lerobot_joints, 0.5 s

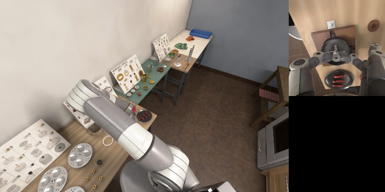R joints -35 60 -36 118 -93 -36 112, 497 18 53, 0 0 -100, 96 29 0, 17, tips 0 -23 158, 30 103 173, 0 18 159, -30 98 176. Torso joints 927. Base. Camera 11 122 975, 61 -30 -74, -44 -90 0
{"j1.pos": -35.5, "j2.pos": 59.7, "j3.pos": -36.2, "j4.pos": 118.3, "j5.pos": -93.4, "j6.pos": -36.4, "j7.pos": 112.3, "grip.pos": 11, "thumb_x.pos": 0.0, "thumb_y.pos": -23.2, "thumb_z.pos": 157.6, "index_x.pos": 30.3, "index_y.pos": 103.3, "index_z.pos": 173.2, "middle_x.pos": 0.0, "middle_y.pos": 17.6, "middle_z.pos": 159.2, "ring_x.pos": -30.3, "ring_y.pos": 97.9, "ring_z.pos": 175.6, "t1.pos": 927.0, "forward.pos": 0.0, "left.pos": 0.0, "turn_left.pos": 0.0}

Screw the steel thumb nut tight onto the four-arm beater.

{"j1.pos": -36.4, "j2.pos": 60.8, "j3.pos": -37.4, "j4.pos": 118.0, "j5.pos": -91.9, "j6.pos": -37.9, "j7.pos": 166.3, "grip.pos": 2, "thumb_x.pos": 0.0, "thumb_y.pos": -16.9, "thumb_z.pos": 154.1, "index_x.pos": 30.3, "index_y.pos": 108.1, "index_z.pos": 169.9, "middle_x.pos": 0.0, "middle_y.pos": 7.7, "middle_z.pos": 154.9, "ring_x.pos": -30.3, "ring_y.pos": 97.5, "ring_z.pos": 175.8, "t1.pos": 927.7, "forward.pos": 0.2, "left.pos": 0.0, "turn_left.pos": 0.0}
